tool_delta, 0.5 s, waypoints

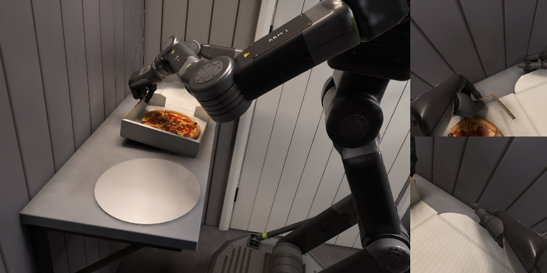R -143 438 1117, -14 97 -21, -99 -14 0, 0, tips 65 96 80, 23 80 105, 5 84 111, -13 78 106, -32 69 91. L -150 378 913, 2 95 31, 100 1 -10, 0, tips 15 -40 124, 16 -53 125, 7 -45 63, -10 -42 56, -22 -42 51. Base. Camera 1248, 6 47 88, 99 -12 0

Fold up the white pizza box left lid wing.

R502479507500500500500t499500499i500500501r500500500l500501501 L500500500t501490496i502511496m500500500r500500501l500500500 B500500500
